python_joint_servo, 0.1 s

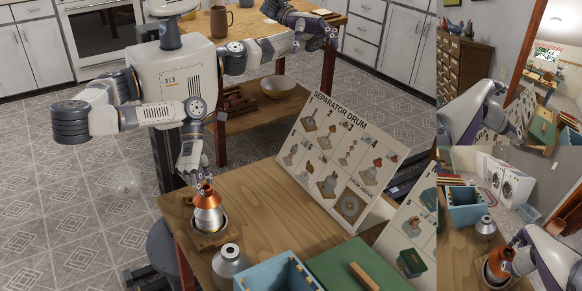R joints 106 31 -102 126 -118 100 -30, 497 -97 175, 28 21 -94, 64 -77 2, 17, tips 15 25 124, 15 69 125, 6 45 63, -10 43 56, -22 42 51. L joints 72 90 -11 144 73 -92 116, 390 330 463, 78 -35 -53, -53 -81 -24, 96, tips 15 12 123, 21 -106 124, 4 -106 125, -13 -107 122, -28 -104 102. Torso joints 670. Camera 1282 -403 913, -74 33 -58, 44 90 -5
right.servo_j([1.854, 0.535, -1.788, 2.198, -2.056, 1.744, -0.516])
right.gripper.move(0.017)
right.move_thumb(0.015, 0.025, 0.124)
right.move_index(0.015, 0.069, 0.125)
right.move_middle(0.006, 0.045, 0.063)
right.move_ring(-0.010, 0.043, 0.056)
right.move_little(-0.022, 0.042, 0.051)
left.servo_j([1.265, 1.578, -0.197, 2.506, 1.275, -1.611, 2.026])
left.gripper.move(0.096)
left.move_thumb(0.015, 0.012, 0.123)
left.move_index(0.021, -0.106, 0.124)
left.move_middle(0.004, -0.106, 0.125)
left.move_ring(-0.013, -0.107, 0.122)
left.move_little(-0.028, -0.104, 0.102)
torso.move(0.670)

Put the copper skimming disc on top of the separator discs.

right.servo_j([1.835, 0.533, -1.804, 2.200, -2.082, 1.737, -0.504])
right.gripper.move(0.002)
right.move_thumb(0.016, 0.037, 0.121)
right.move_index(0.017, 0.057, 0.122)
right.move_ring(-0.011, 0.044, 0.056)
right.move_little(-0.021, 0.042, 0.051)
